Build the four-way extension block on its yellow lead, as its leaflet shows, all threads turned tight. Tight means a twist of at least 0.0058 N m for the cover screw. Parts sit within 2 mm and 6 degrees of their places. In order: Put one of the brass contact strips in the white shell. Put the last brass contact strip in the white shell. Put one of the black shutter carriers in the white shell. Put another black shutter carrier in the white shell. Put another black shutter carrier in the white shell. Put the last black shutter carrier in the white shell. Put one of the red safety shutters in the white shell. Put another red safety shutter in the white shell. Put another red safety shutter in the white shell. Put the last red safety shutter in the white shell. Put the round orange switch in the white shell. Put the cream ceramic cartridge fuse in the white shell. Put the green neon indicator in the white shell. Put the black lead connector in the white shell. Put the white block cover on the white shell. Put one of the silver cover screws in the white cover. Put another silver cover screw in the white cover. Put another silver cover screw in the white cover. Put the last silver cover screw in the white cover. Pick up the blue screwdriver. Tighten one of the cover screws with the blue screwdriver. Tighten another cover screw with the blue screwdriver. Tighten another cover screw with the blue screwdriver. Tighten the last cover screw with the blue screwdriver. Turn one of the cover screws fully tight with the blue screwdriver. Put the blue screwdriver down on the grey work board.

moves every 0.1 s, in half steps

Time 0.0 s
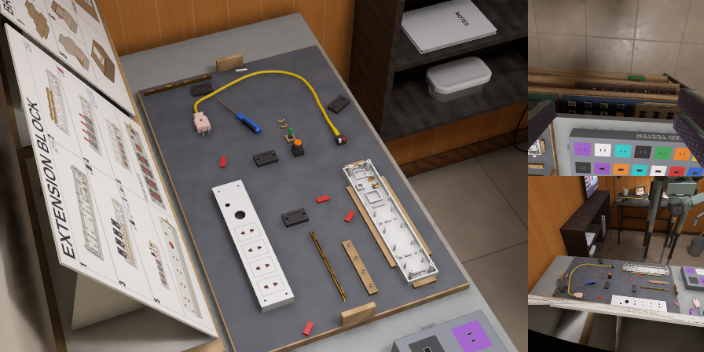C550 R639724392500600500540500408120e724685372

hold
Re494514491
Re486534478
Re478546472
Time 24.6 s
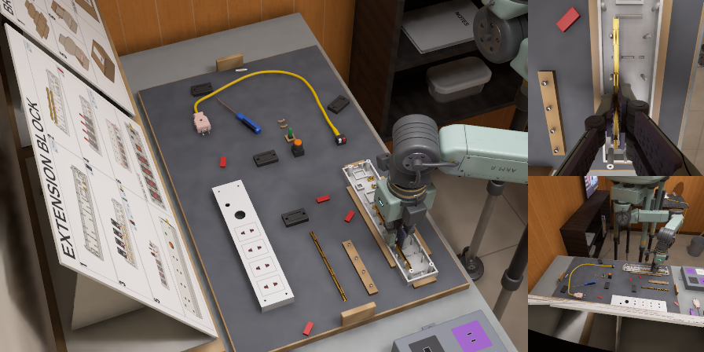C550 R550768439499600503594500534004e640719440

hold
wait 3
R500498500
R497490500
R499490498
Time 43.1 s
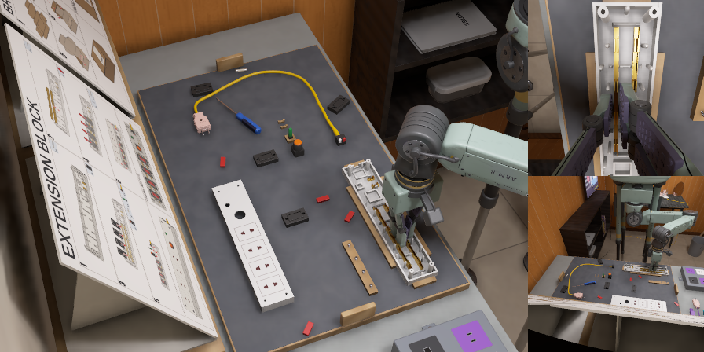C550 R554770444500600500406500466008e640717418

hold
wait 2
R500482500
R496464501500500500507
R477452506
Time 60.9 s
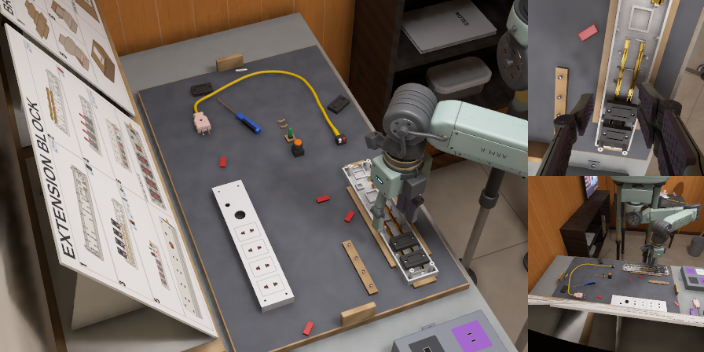C550 R546758446500600499583500556049e634705419

R424496582500432500500
R423500585501430502500
R421500587501428502500
R421500587503426501500
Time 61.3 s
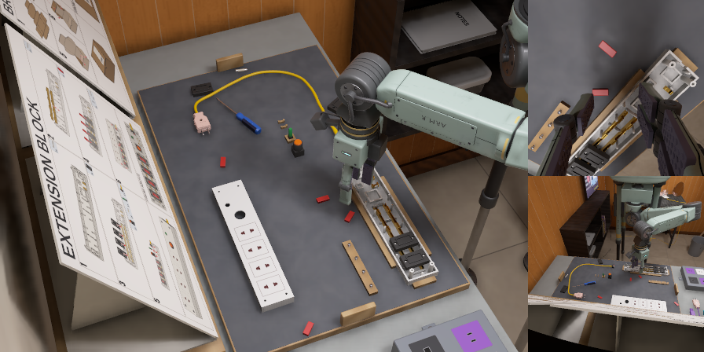C550 R530758464501600499545500589049e612696419

R421500585503428501500e385482521
R424500582501430502500e387502523
R421500585501428502500e387496533
R423502585501428502500e391500540
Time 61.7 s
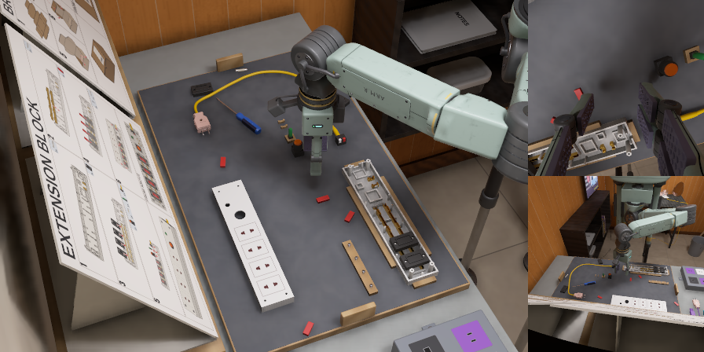C550 R514758481501600500496500600049e588693425

R421500585501426502500e392510544
R423500585500428500500e396506554
R424500582500428500500e407492562
R425500584501428502500e411504563
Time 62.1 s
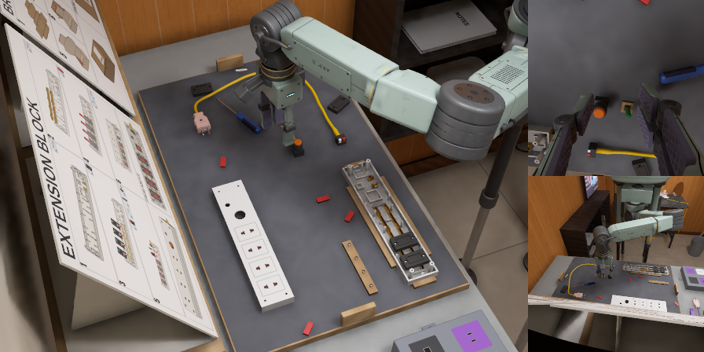C550 R498758499501600500446501584049e566693436

R422500583499428503500e412520565
R422502583499428503500
R422502583501428502500
R423500585501428502500
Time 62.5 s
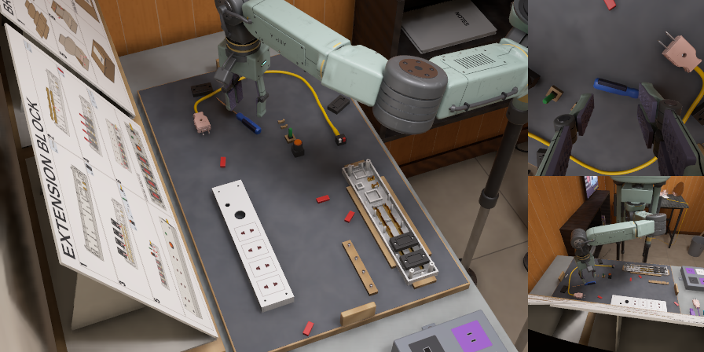C550 R482758517501600500411501546049e549695452

R421500585501428502500
R422500583499430503500
R420500583499428503500
R425506578501432502500
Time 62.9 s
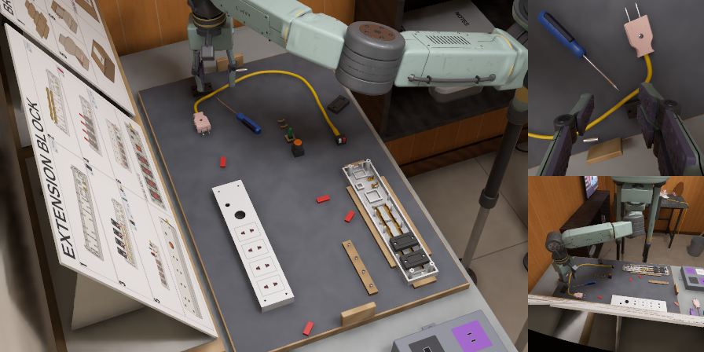C550 R466758535501600500400501498049e536696474

R434516568501440502500
R458530544501460502500
R481536519499482503500
R495526497
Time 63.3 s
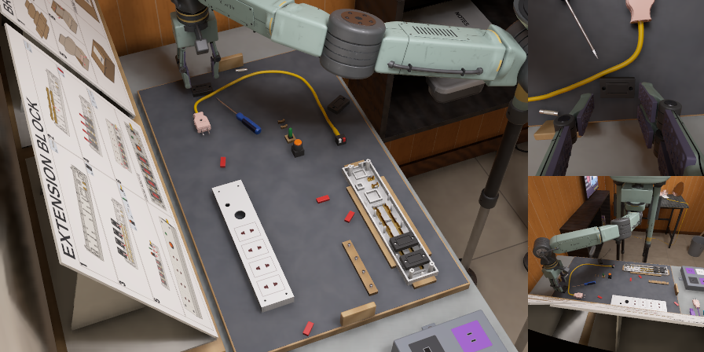C550 R459764543501600500404501474049e530700488

R499512498501500502500
hold
hold
R499506498
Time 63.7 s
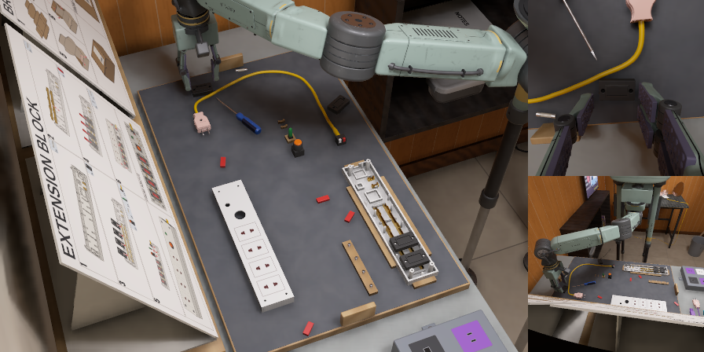C550 R459765543500600500404500474049e530701488

R497516499
R499522498
R500520500
hold
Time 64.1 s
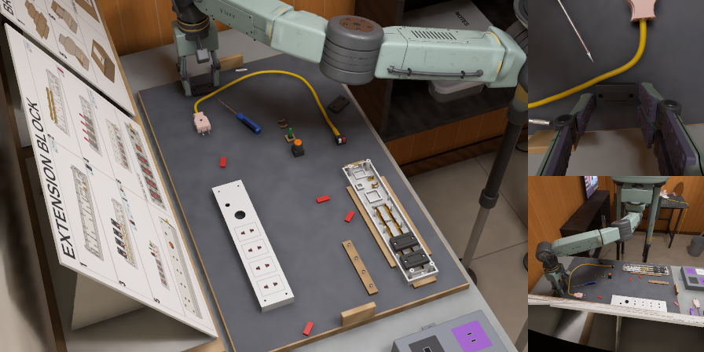C550 R458769543500600500403500474049e530703487

R500504500
hold
R500500500500500500490
R500500500
hold
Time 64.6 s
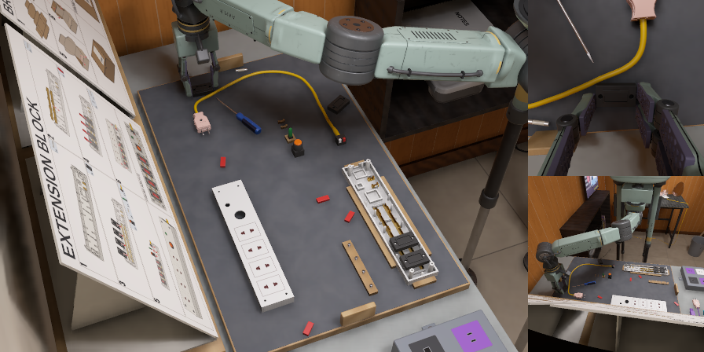C550 R458769543500600500403500474044e530703487

hold
R500500500500500500492
hold
hold
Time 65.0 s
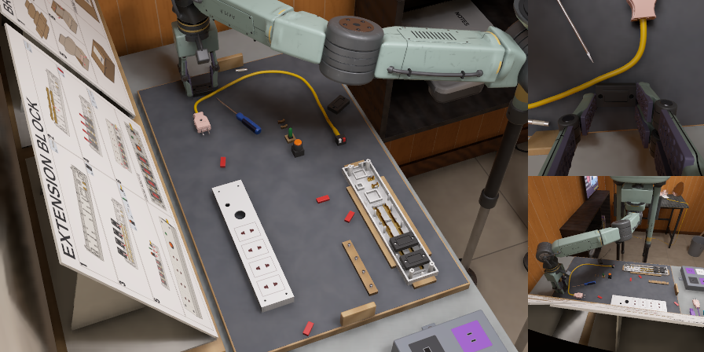C550 R458769543500600500403500474043e530703487

R500500500500500500504
hold
hold
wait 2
R500482500
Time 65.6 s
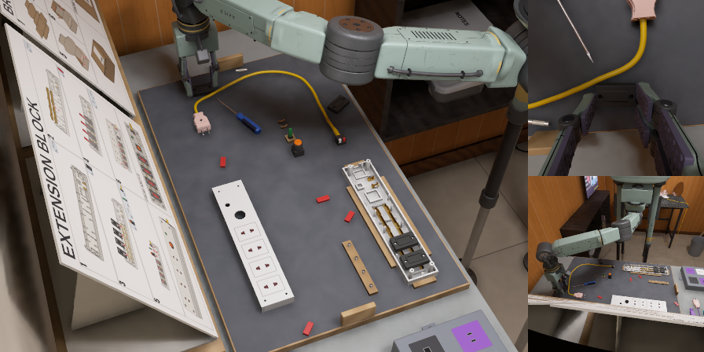C550 R458769543500600500403500474043e530703487

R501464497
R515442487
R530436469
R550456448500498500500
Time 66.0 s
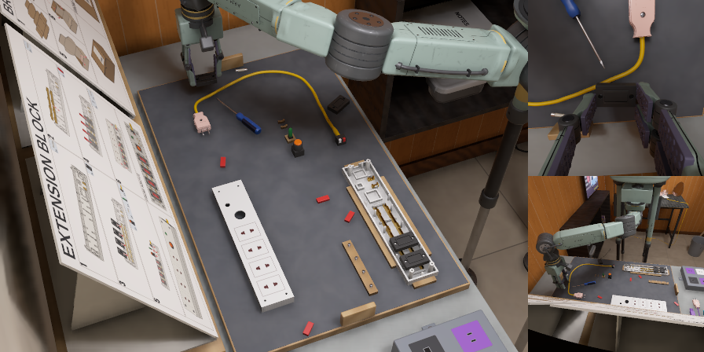C550 R462757538499600500403499474043e532697483

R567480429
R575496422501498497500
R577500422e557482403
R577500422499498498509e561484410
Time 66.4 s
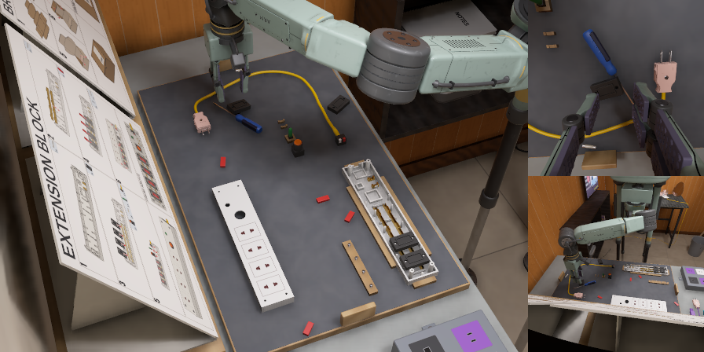C550 R478756522499600500404499472038e543690463

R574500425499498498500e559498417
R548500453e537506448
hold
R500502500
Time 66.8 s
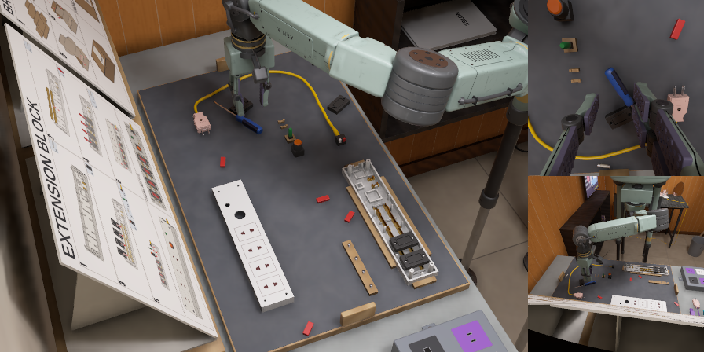C550 R486756514499600500404499472038e551690451

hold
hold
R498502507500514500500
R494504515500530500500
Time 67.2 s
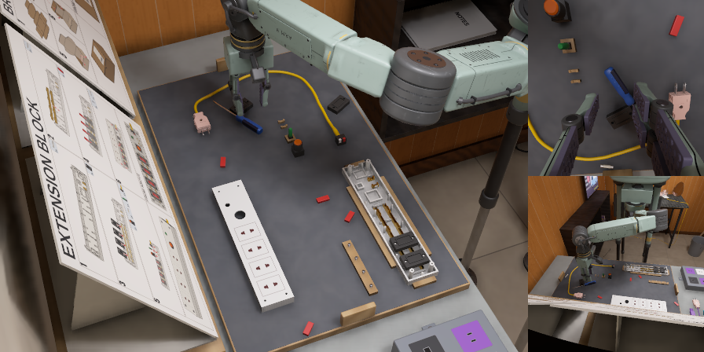C550 R486756515500600500402500478038e551691452

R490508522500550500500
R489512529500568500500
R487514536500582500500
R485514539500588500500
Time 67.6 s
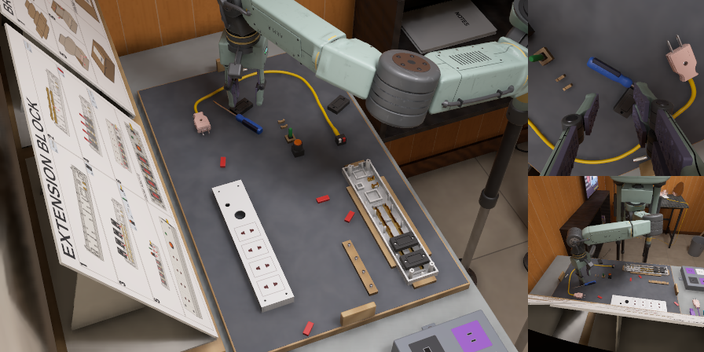C550 R483759521500600500404500527038e546695455

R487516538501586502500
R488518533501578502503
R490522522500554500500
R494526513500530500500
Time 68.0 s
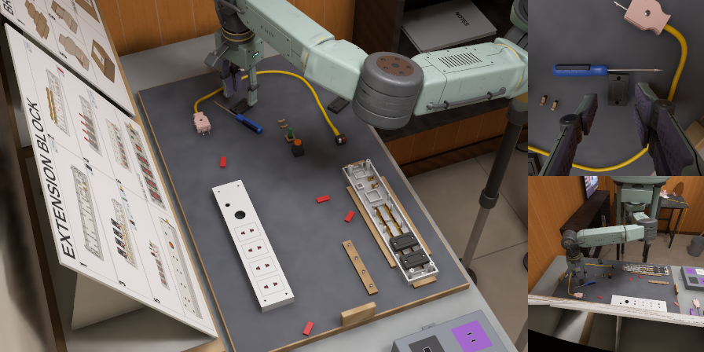C550 R481763527500600500427500569042e541700460

R497520505500512500500
hold
hold
hold
R499508498
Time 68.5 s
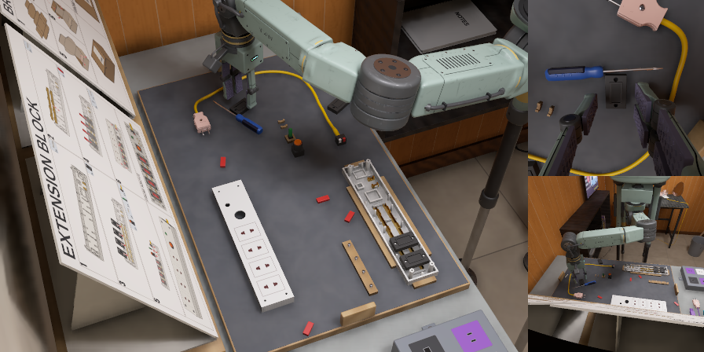C550 R481765528500600500429500571041e541701460

R499516498
R500522500
R500518500502502499500
R500510500
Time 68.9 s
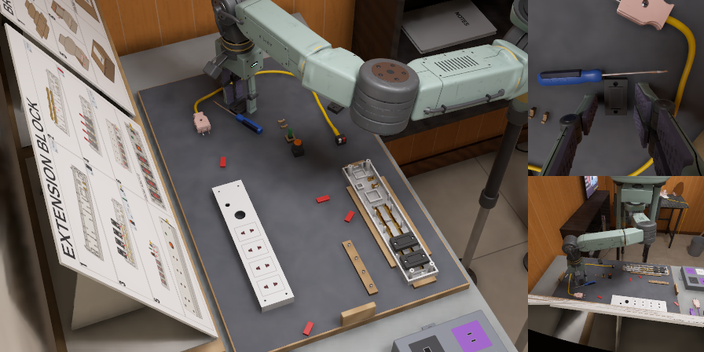C550 R481769528500600501430500571042e540703460

R500504500500500500500
hold
R501500502500500500479
hold
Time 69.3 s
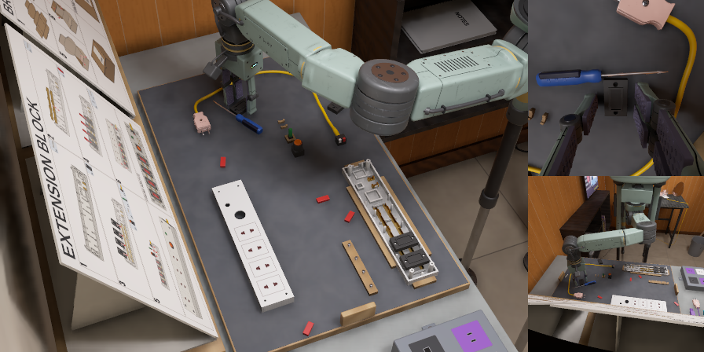C550 R481769528500600501430500571039e540703460

hold
hold
hold
hold
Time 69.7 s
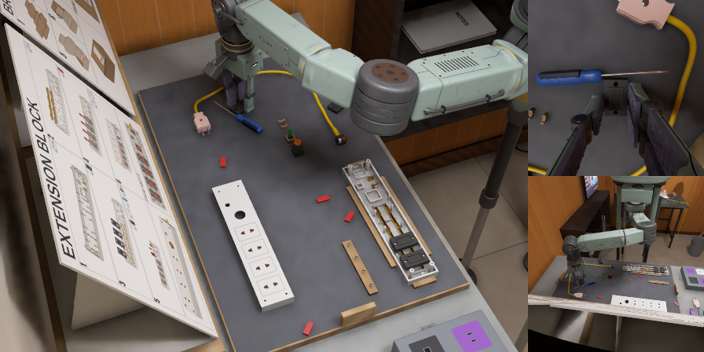C550 R481769528500600501430500571025e540703460

hold
R500500500500500500493
R500500500500500500504
hold
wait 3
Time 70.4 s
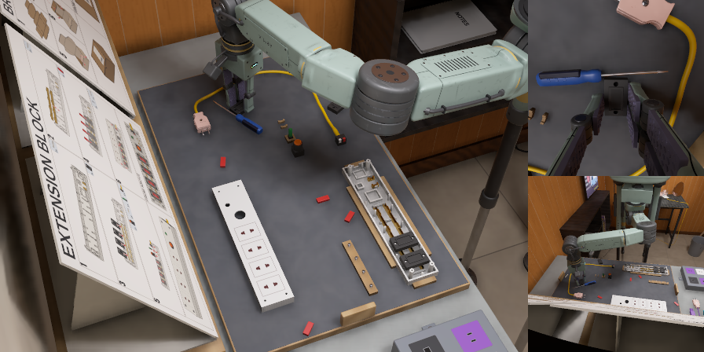C550 R481769528500600501430500571025e540703460

R500482500
R503462497
R514442485500502500500
R529438467500506500500
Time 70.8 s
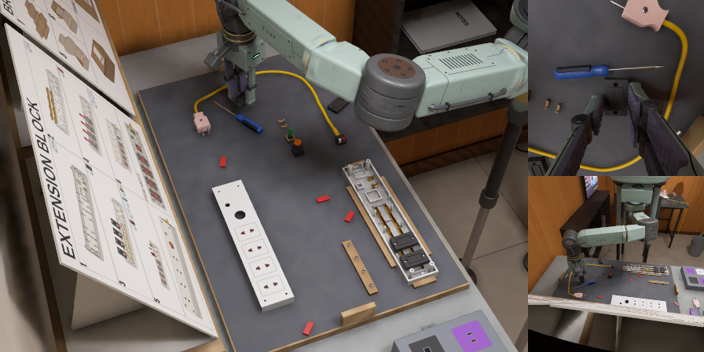C550 R483760526500600501431499572025e542700459

R551456445500510500500
R569482429500512500500e563492424
R577496420499514498500e570502420
R577498420499514498500
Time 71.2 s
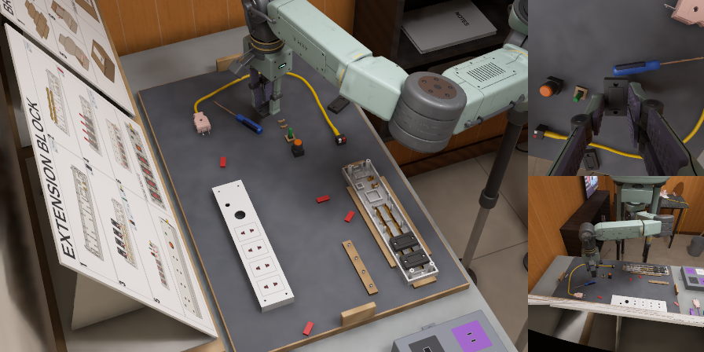C550 R496756511499600501437499578025e554697445

R579500419499514498500
R579500419499514498500
R576500418499514498500
R577500420499514498500
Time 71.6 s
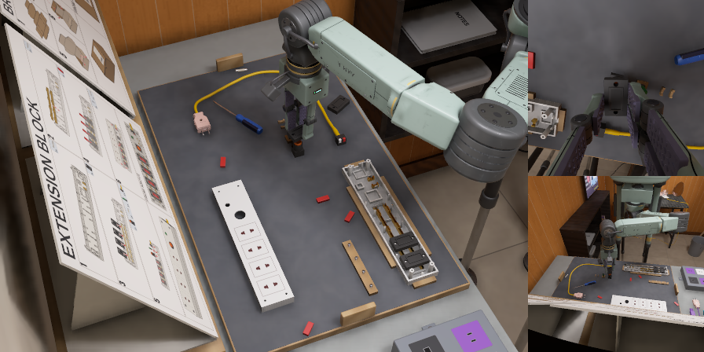C550 R512756494499600501445499584025e573697430

R579500419499514498500
R579498419499514498500e603520455
R577498420499514498500
R576498418499514498500
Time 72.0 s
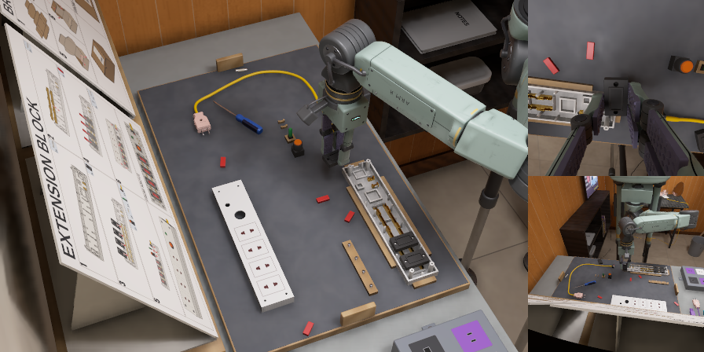C550 R529755477499600500454499589025e595701420

R576498418499514498500
R575500420499514498500
R574504423499514498500
R565512434499512498500
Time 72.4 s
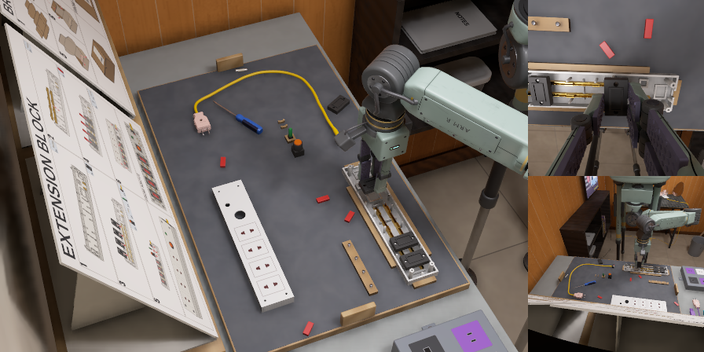C550 R544756461500600500463499593025e619706417

R541526457499508498500
R517534482500504500500
R503524497
R500510500
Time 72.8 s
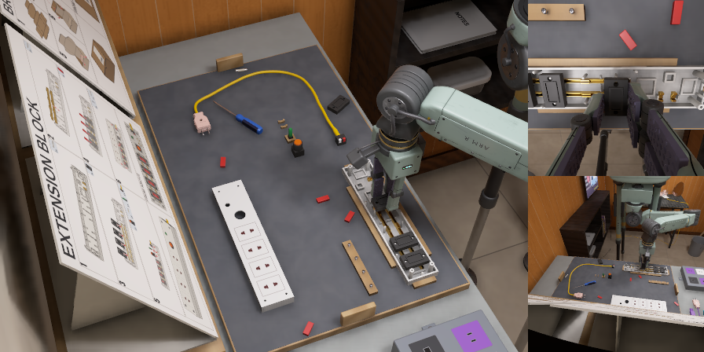C550 R548761457500600500466500594025e628711417

hold
hold
R500502500
R499506498
R499508498
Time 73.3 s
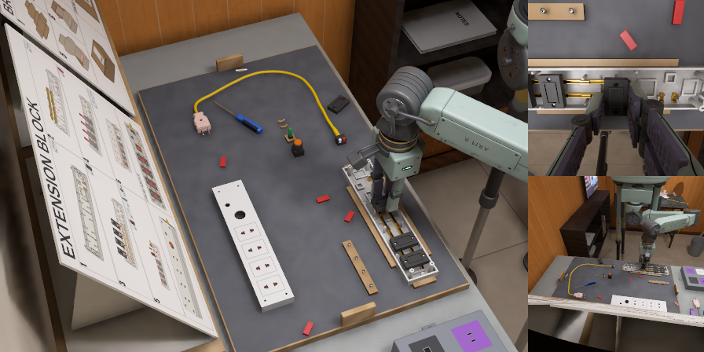C550 R548762457500600500466499594025e628711417

R497510499499498498500
R498510501
R500510500e499510498
R500510500
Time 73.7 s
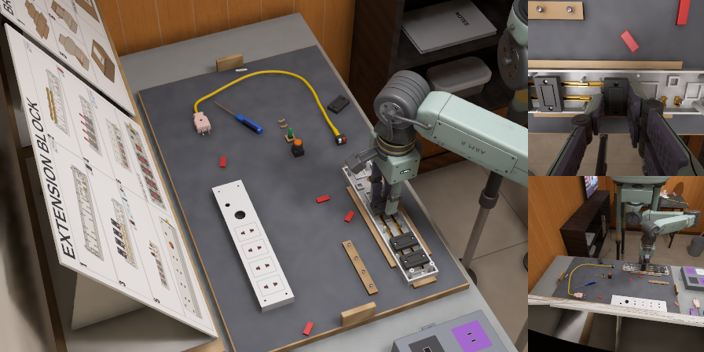C550 R548764457501600500465500594025e627712416

R500510500
R500510500
R500510500
R500506500
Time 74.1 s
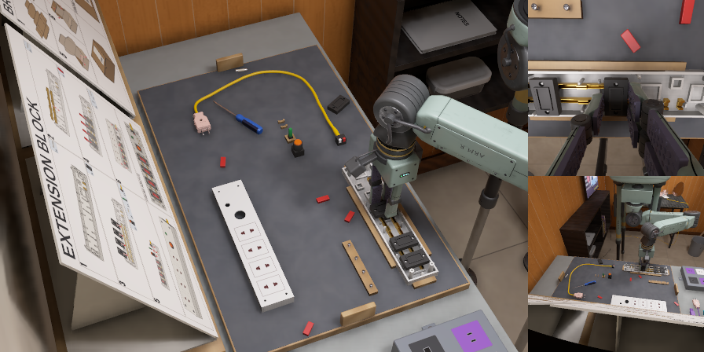C550 R548766457501600500465500594025e627713416

hold
R500500500
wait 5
R500500500500500500510
R500500500500500500505
hold
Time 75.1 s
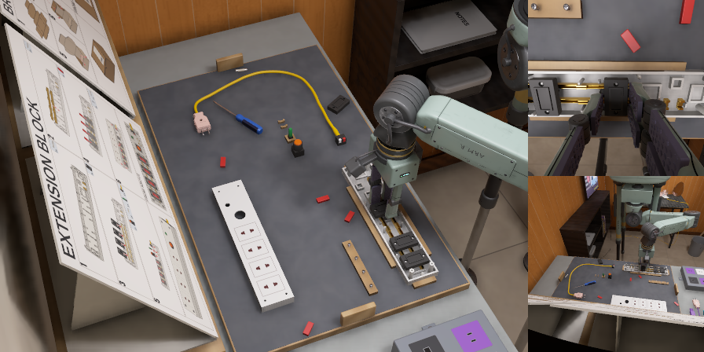C550 R548766457501600500465500594031e627713416

hold
hold
hold
R501484502
R499468509500504500500
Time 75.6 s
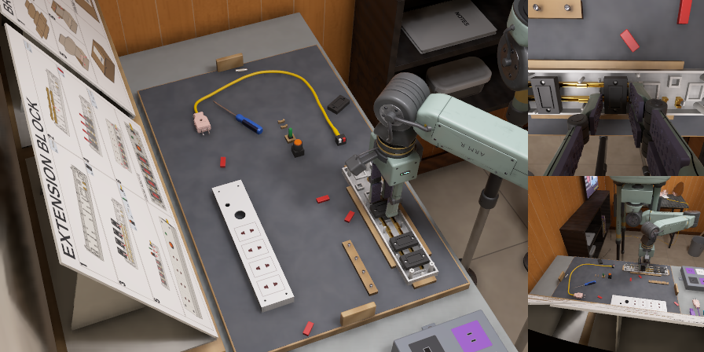C550 R548764457500600500465500594030e627713416

R492464534500516500500
R485474562500528500509
R478486587500538500500
R477496596500542500500
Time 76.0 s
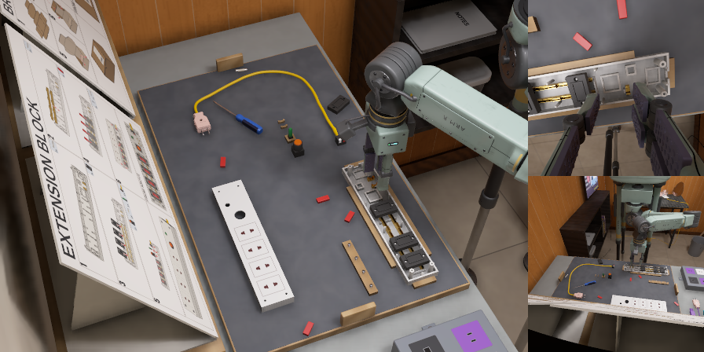C550 R544759471500600500486500599039e617709416

R476498601502544499500
R476498601502544499506
R476500601503544501500
R477500602501544502500e389496528
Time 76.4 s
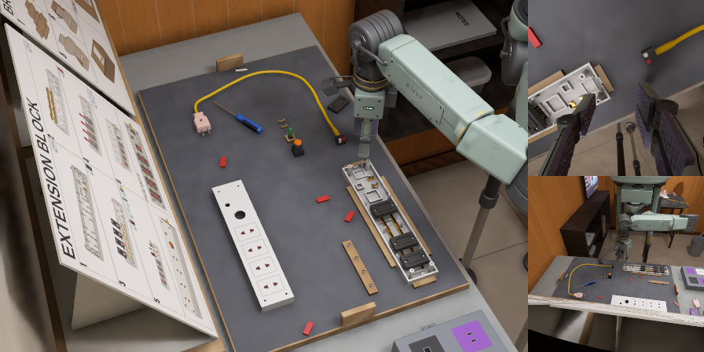C550 R539759492500600500518500598045e595706419

R477500602500544500500
R477500602500544500506
R476500601502544499500
R476500599503544501500
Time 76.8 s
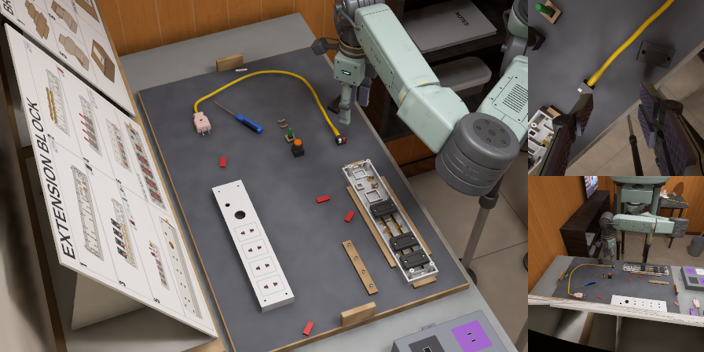C550 R535759514501600499549500587051e571704429

R478508592503540501500
R482516580503534501500
R488526548502522499500
R496532518
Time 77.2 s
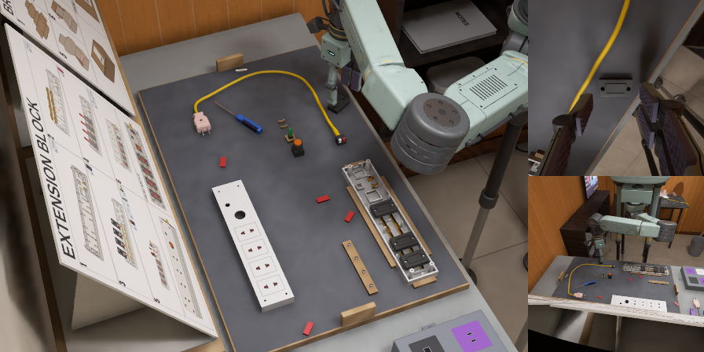C550 R532763528501600500566499575051e556704441

R499524503
R500508500501500502500
hold
hold
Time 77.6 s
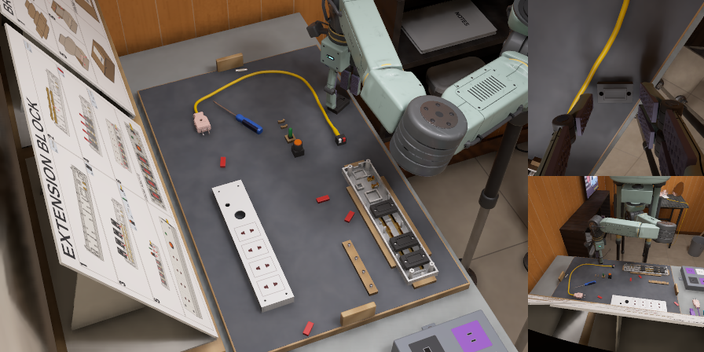C550 R531765528500600500566500575051e555706441

hold
R499508498
R501516497
R501522497
R500520500
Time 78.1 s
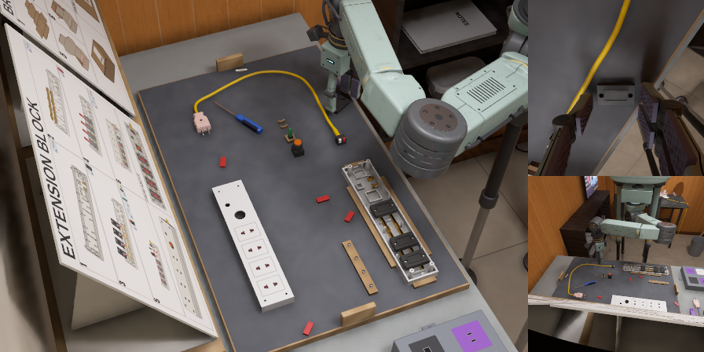C550 R532767527500600500566500575051e555707440

R500512500
hold
hold
R500500500500500500488
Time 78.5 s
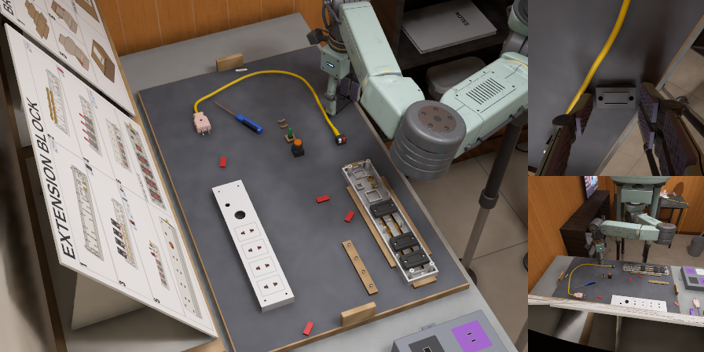C550 R532769527500600500566500575051e555708440

hold
hold
hold
R500500500500500500492
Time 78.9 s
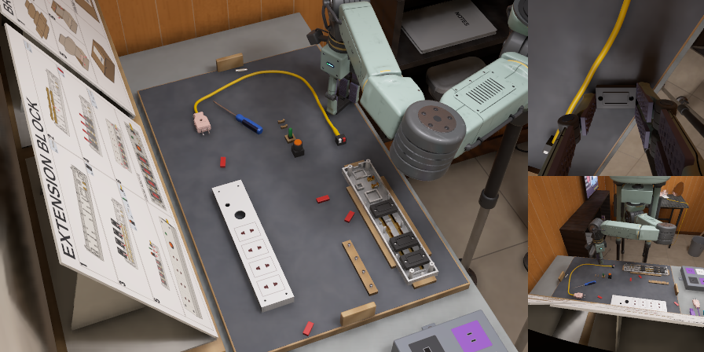C550 R532769527500600500566500575044e555708440

hold
hold
hold
R500500500500500500504
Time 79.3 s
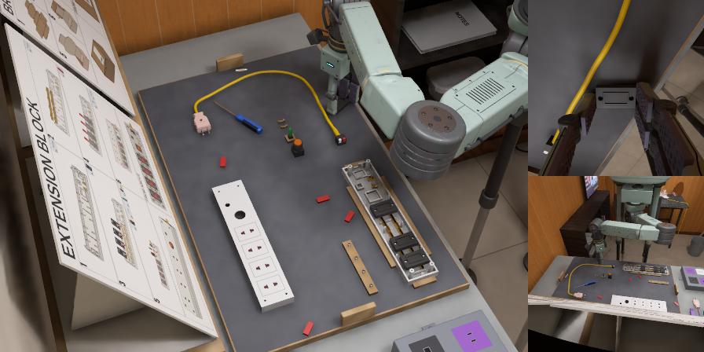C550 R532769527500600500566500575043e555708440

hold
hold
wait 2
R500482500e500500500
R501464497
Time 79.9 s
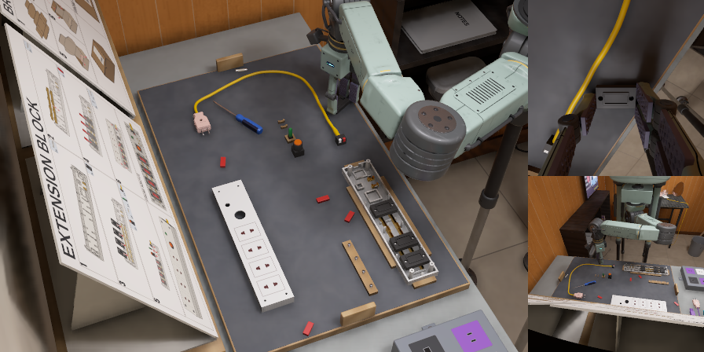C550 R532768527500600500566500575043e555708440

R504448480500504500500
R509442457500508500500
R517460429500512500500
R524482406499516498500
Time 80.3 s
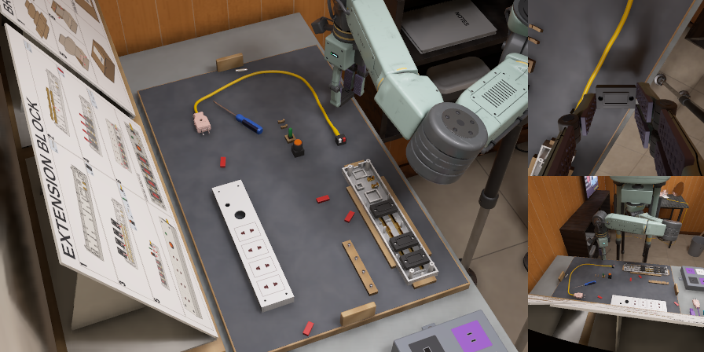C550 R533757519500600500570500572043e563705434

R526496394499518498500
R525498397499518498500
R526498394499520498500e618504448
R526498394498520501500e621500458
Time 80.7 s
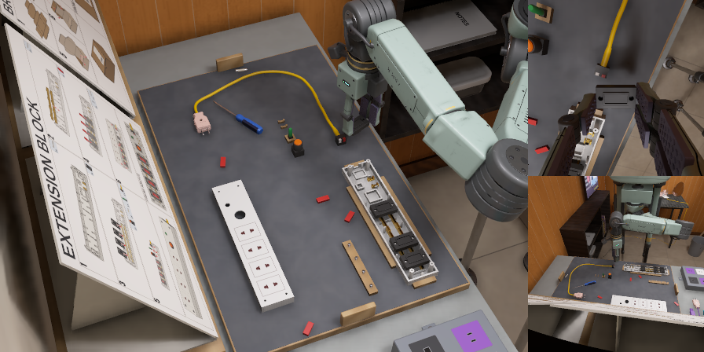C550 R539757497501600501579499561043e586710421

R526496394498518501500e621492471
R526498394498518501500e620496479
R524498395499518498500e610496489
R526498393499518498500e609490498
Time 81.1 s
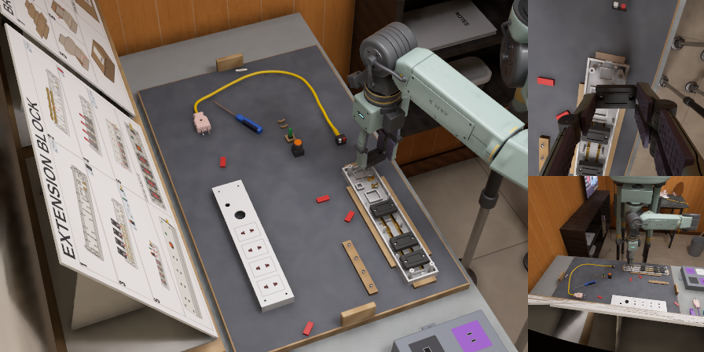C550 R544756475500600501586500550043e611709416

R524496395498518501500e600496503
R525496397498520501500e595488508
R522502402498518501500e580484513
R520512415497516499500
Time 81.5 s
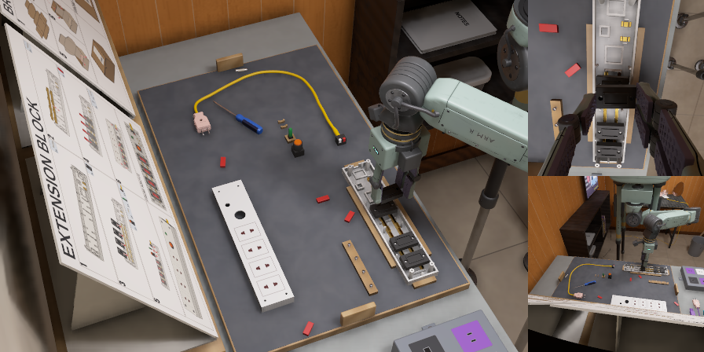C550 R549756454500600501592500538043e631707418

R514524447
R505532477500504500500
R501524496
hold
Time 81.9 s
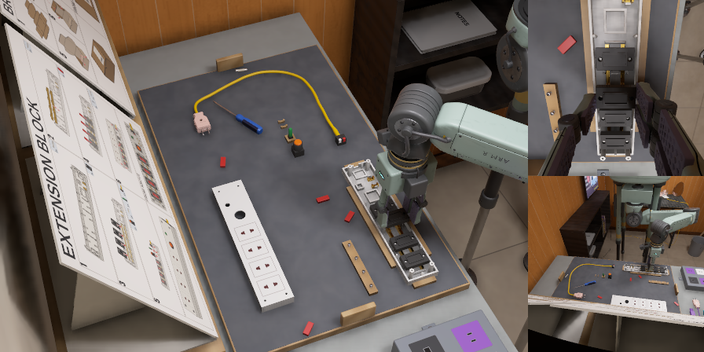C550 R551761446500600500594499534043e636711418

hold
hold
R498502501
R498506501
R500510500
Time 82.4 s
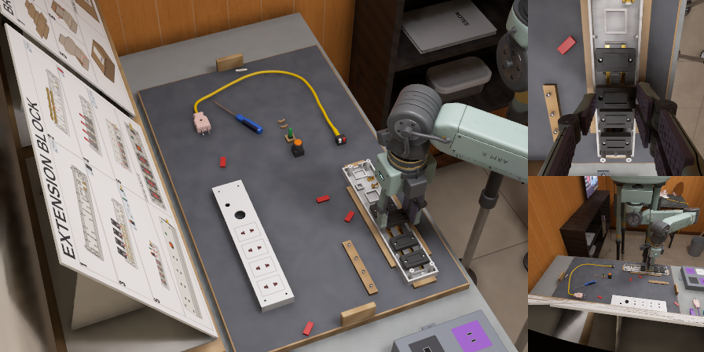C550 R551761447500600500594500534043e635711418

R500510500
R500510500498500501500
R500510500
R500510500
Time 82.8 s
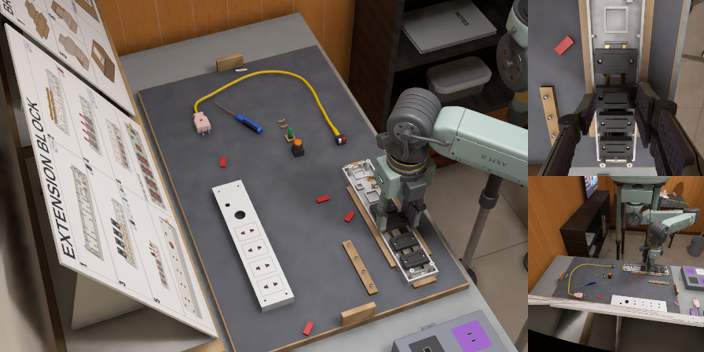C550 R550764447500600499594500534043e636712418

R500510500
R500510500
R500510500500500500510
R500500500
